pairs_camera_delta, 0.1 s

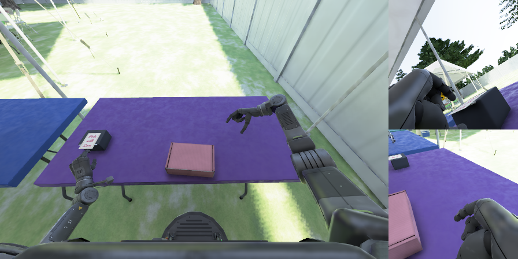R 219 -19 700, -48 81 33, -67 -58 47, 56, tips 15 -2 125, 15 96 125, 6 43 74, -10 41 66, -21 39 60. L -541 141 681, -36 -26 89, 28 88 37, 25, tips 14 -19 124, 15 -75 126, 7 -43 74, -10 -40 66, -22 -39 60. Base. Head 0 49. Camera 1453, 0 -66 -75

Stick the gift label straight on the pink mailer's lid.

R: position x=+2 y=+0 z=+2 grip=-1 thumb thumb_x=+0 thumb_y=+1 thumb_z=+0 index index_x=+0 index_y=+0 index_z=+0 middle middle_x=+0 middle_y=+0 middle_z=+0 ring ring_x=+0 ring_y=+0 ring_z=+0 little little_x=+0 little_y=+0 little_z=+0 | L: position x=+2 y=-1 z=+1 rotation rx=-0.1 ry=-0.1 rz=+0.1 grip=-1 thumb thumb_x=+0 thumb_y=+0 thumb_z=+0 index index_x=+0 index_y=+0 index_z=-1 middle middle_x=+0 middle_y=+0 middle_z=+0 ring ring_x=+0 ring_y=+0 ring_z=+0 little little_x=+0 little_y=+0 little_z=+0 | base forward=-4 left=+6 turn_left=-0.5
